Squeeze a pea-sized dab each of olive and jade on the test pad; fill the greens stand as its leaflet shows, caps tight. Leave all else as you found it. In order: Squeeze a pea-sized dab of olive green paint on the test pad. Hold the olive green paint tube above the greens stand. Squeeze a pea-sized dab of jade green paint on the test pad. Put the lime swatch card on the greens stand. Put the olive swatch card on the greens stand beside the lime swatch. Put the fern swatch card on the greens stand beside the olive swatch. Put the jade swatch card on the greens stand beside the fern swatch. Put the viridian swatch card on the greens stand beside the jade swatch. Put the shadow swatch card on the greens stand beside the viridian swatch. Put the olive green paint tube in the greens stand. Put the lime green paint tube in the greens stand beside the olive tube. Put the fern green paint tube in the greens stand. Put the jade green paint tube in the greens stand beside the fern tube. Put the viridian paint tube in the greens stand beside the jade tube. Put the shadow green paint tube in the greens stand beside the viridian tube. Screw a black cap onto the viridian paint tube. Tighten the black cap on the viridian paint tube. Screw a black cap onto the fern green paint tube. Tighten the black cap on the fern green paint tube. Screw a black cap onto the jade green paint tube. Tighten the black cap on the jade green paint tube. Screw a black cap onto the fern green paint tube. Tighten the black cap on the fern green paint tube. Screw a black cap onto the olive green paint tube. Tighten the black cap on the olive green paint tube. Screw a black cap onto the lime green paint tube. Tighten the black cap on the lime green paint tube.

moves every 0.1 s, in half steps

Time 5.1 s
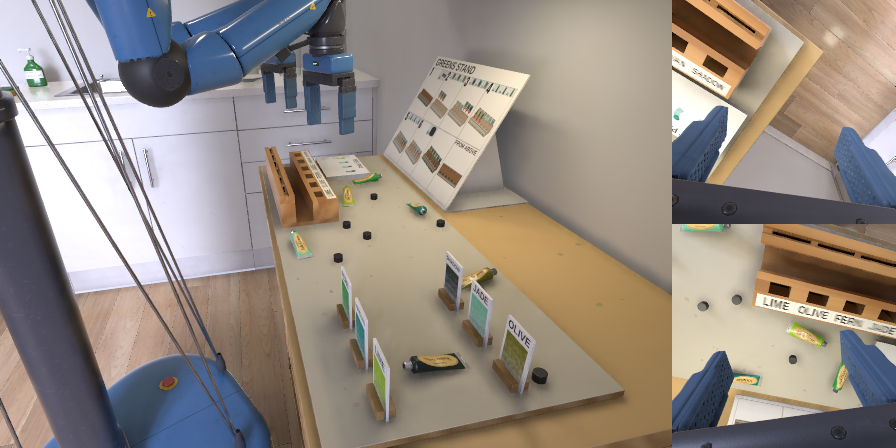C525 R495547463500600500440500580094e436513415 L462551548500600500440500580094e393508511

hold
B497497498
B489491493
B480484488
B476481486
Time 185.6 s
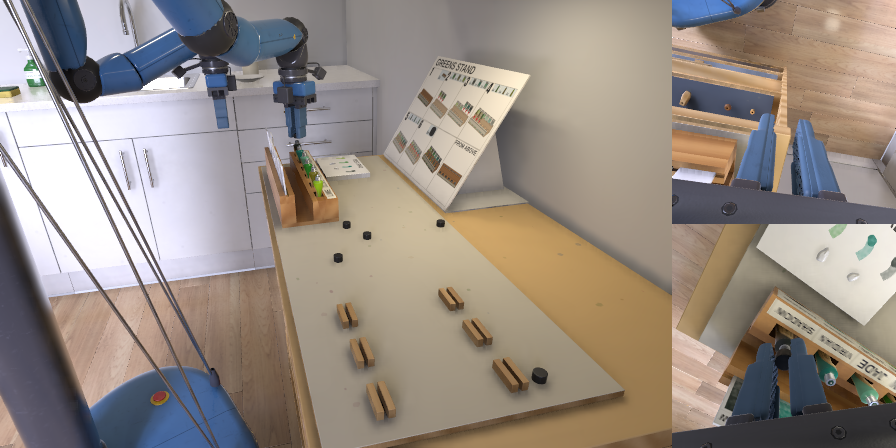C525 R473567527500600500584500446015e446500453 L424562540501600499478501597019e368523487

R500516500
R500510500
R500512497
hold
L501500501
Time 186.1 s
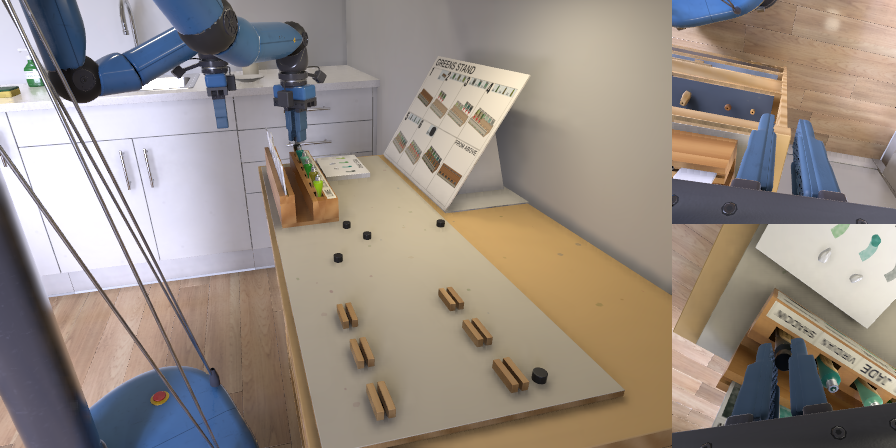C525 R473569527500600500584500446015e446499453 L424562540501600499478501597019e368523487

hold
hold
R500508497500526500500
R500506497500558500500
R500506497500588500500
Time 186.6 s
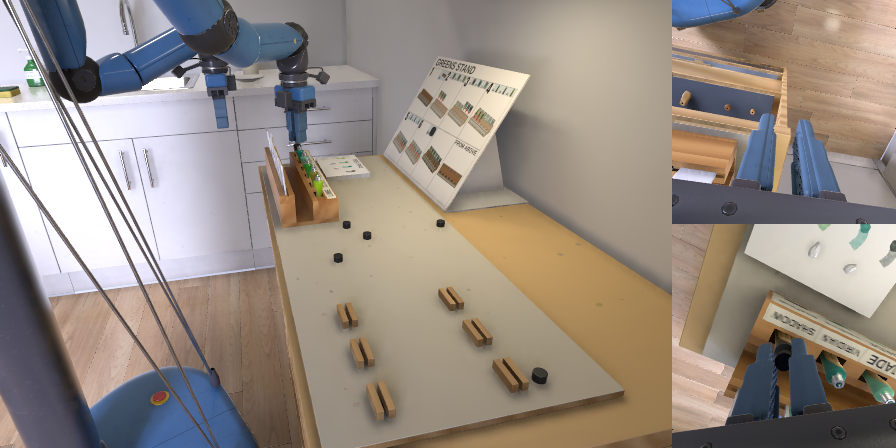C525 R473570527500600500571500430015e446500453 L424562540501600499478501597019e368523487

R501504499500608500500
R500504497500616500500
R499504496499618501500
R497502497499618501500
R497502497500618500500
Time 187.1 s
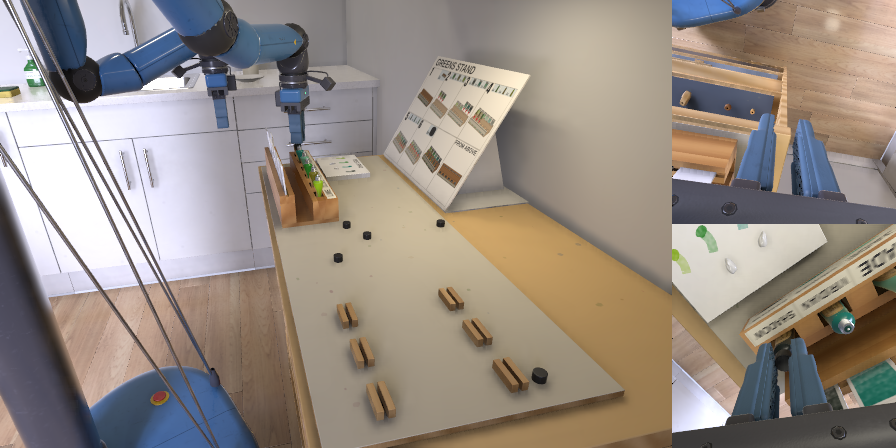C525 R473570527500600500472500404015e446500452 L424562540501600499478501597019e368523487

R499502499500618500500
R499502499500618500500
R497502500501618501500
R497502500501618501500
R499502499500618500500
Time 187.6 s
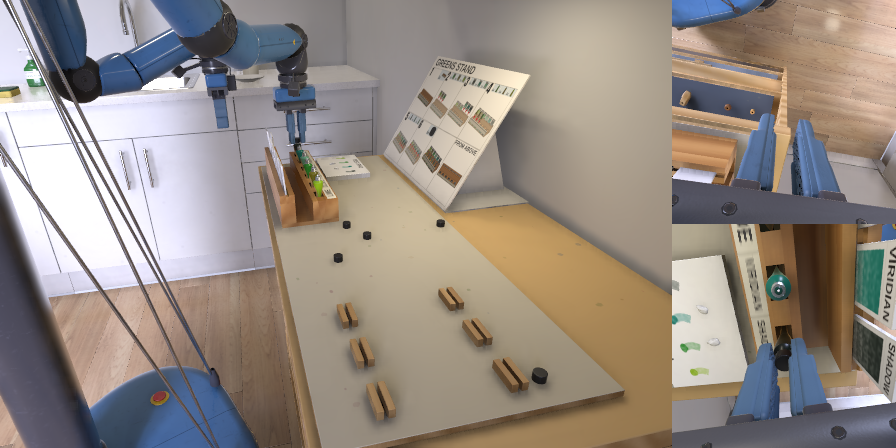C525 R473570526500600500402500482015e446500452 L424562540501600499478501597019e368523487

R497502500500620500500
R499502501500618500500
R499502501500618500500
R499502501500618500500
R499502501500618500500
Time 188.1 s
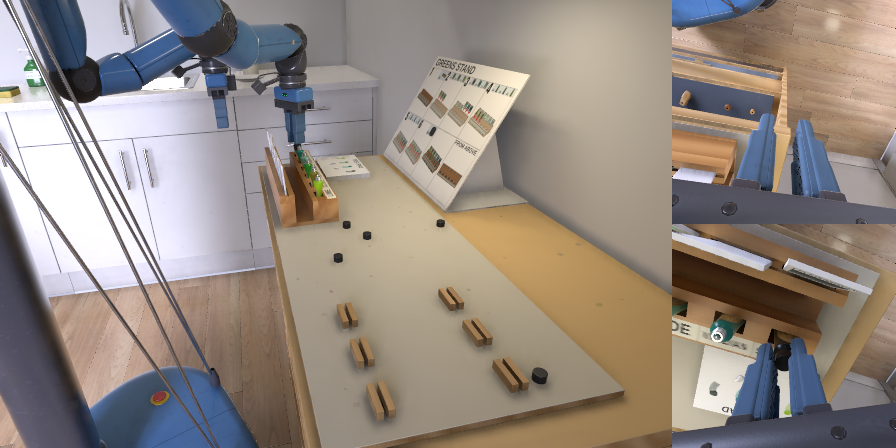C525 R472570527500600500441500581015e446500452 L424562540501600499478501597019e368523487

R500502503501618499500
R501502501501618499500
R501502501500618500500
R501502501500620500500
R501502501500620500500
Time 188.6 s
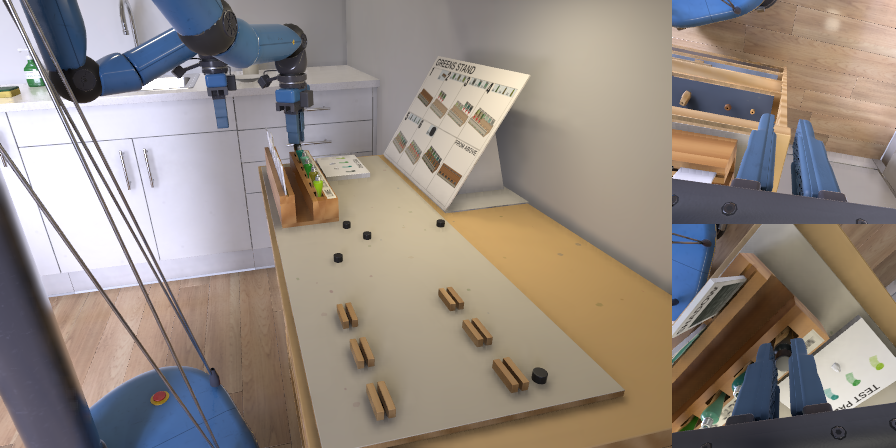C525 R472570527500600500547500588015e446500453 L424562540501600499478501597019e368523487

R501502501500618500500
R503502500500616500500
R503502500501614499500
R503502500501594499500
R501502499500566500514
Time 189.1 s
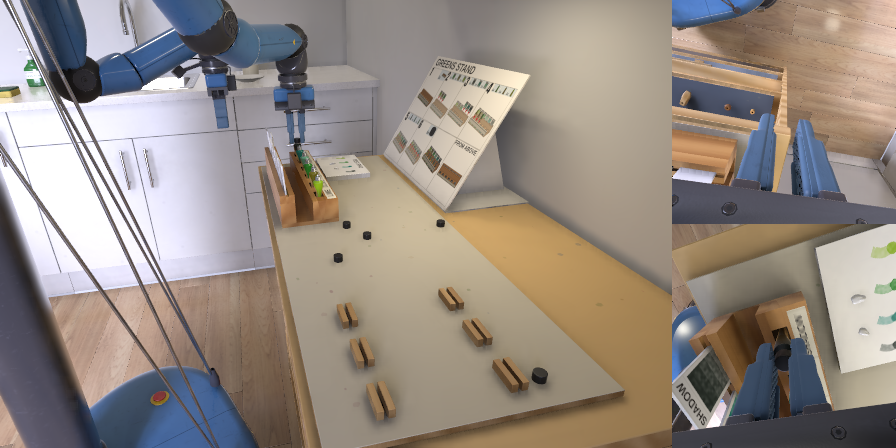C525 R473570527500600500600500504015e446500453 L424562540501600499478501597019e368523487

R501502499500536500507
hold
hold
hold
hold
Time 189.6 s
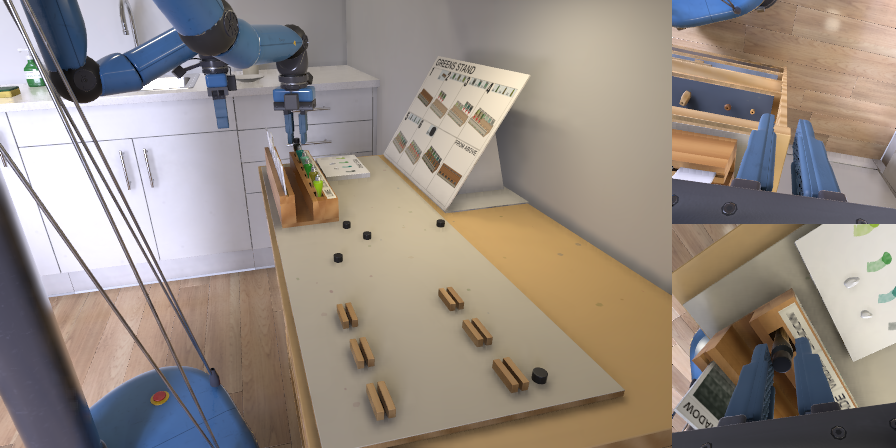C525 R473571527500600500599500488022e446500453 L425562540501600499478501597019e368523487

R500498500500496500500
R499498501500474500500
R499498501500448500500
R499500499500418500500
R499500499500394500500
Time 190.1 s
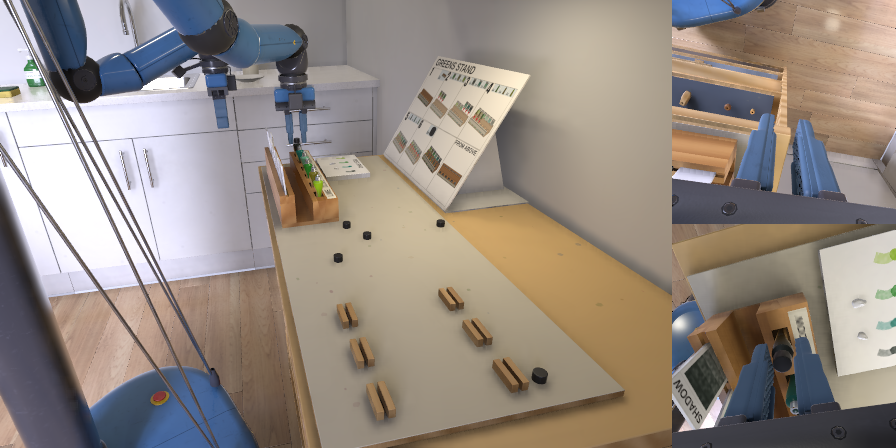C525 R473571527500600500597500526022e446500453 L424562540501600499478501597019e368523487

R499498499500386500500
R497498500500384500500
R499498499500382500500
R499498499500382500500
R500500497500382500500
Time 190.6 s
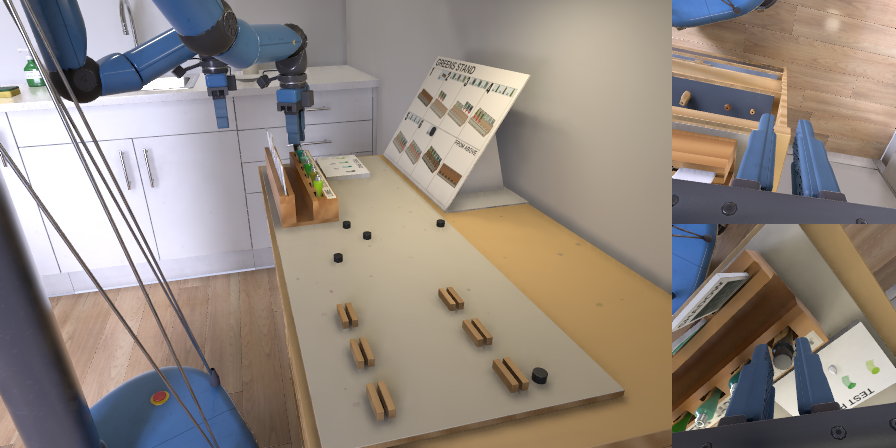C525 R472570527500600500532500595022e446500453 L424562540501600499478501597019e368523487

R499500499500382500500
R500498497500382500500
R500498497500382500500
R501500499500382500500
R501500499500382500500
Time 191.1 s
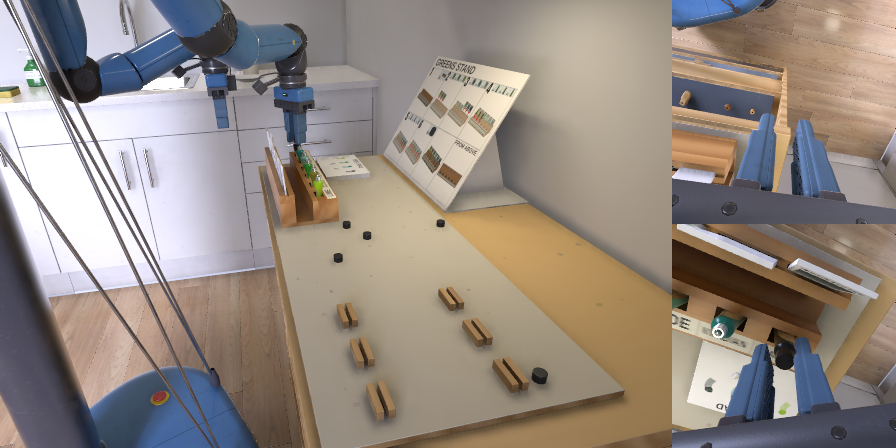C525 R472570527500600500421500561022e446500452 L424562540501600499478501597019e368523487

R501498499500382500500
R501498499500382500500
R501498499500382500500
R500498500500382500500
R500500500500382500500
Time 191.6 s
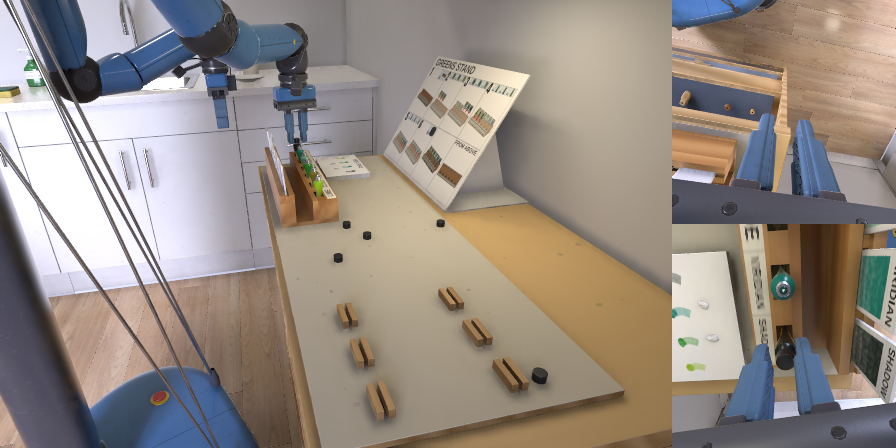C525 R473570526500600500410500456022e446500452 L424562540501600499478501597019e368523487

R501500501500382500500
R501498501500384500500
R501498501501388499500
R501498501501410499500
R500500500500438500478
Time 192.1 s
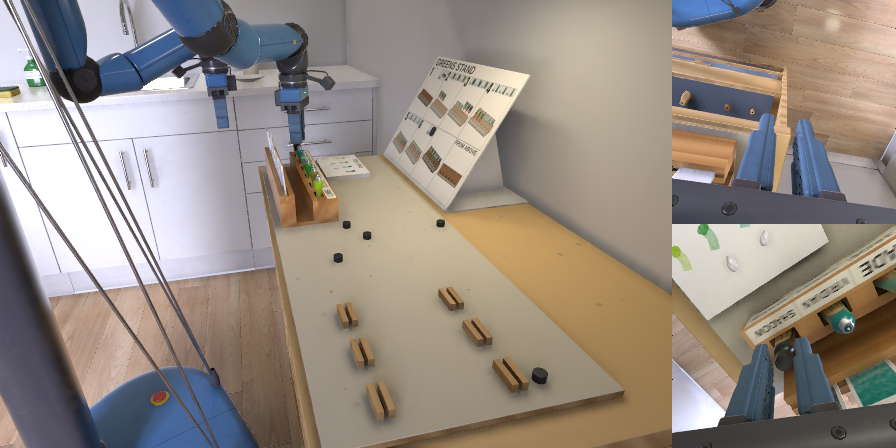C525 R473570527500600500491500400022e446500452 L424562540501600499478501597019e368523487

R500500500500468500500
R500500500500490500500
hold
hold
hold
R500498500500504500500
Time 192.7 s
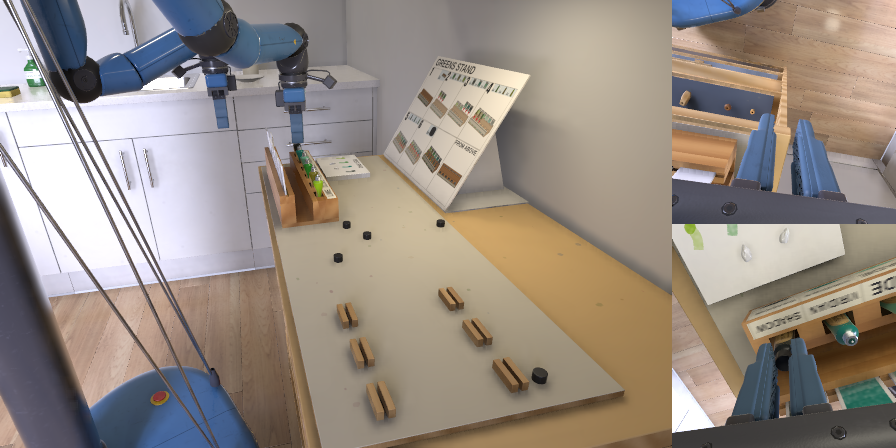C525 R473570527500600500506500400015e446500452 L424562540501600499478501597019e368523487

R499498499500526500500
R499500499500552500500
R499500499500582500500
R499500499500604500500
R499500499500614500500
